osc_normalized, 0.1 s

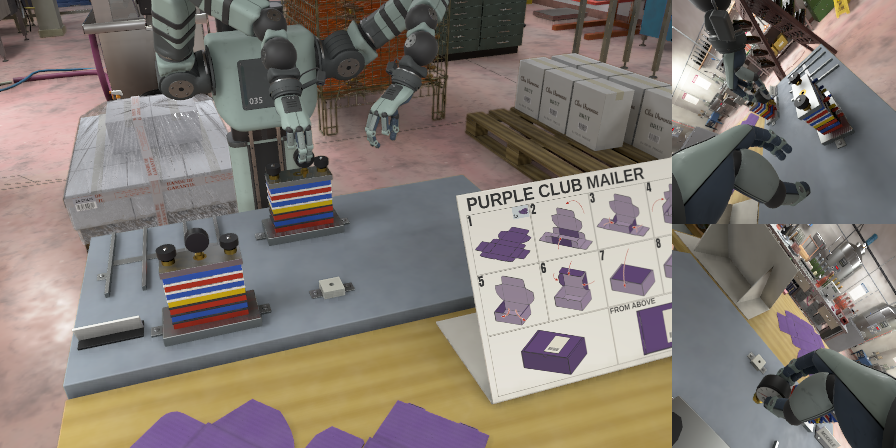R 500 -2 216, 0 0 -100, 100 0 0, 14, tips 13 25 104, 20 51 106, 5 52 105, -8 36 47. L 441 192 201, 0 0 -100, -42 91 0, 40, tips 13 -13 105, 20 -65 105, 6 -66 105, -8 -34 55. Base. Camera 1526 -210 648, -84 22 -49, 28 96 -4

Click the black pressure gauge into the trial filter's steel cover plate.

[-0.118, 0.001, -0.018, 0.000, 0.000, 0.000, 0.99, 0.000, 0.000, 0.000, 0.000, 0.000, 0.000, 0.000, 0.000, 0.000, 0.000, 0.000, 0.000, 0.000, 0.000, 0.000, 0.000, 0.000, 0.000, 0.02, 0.000, 0.000, 0.000, 0.000, 0.000, 0.000, 0.000, 0.000, 0.000, 0.000, 0.000, 0.000, 0.000, 0.000, 0.000]
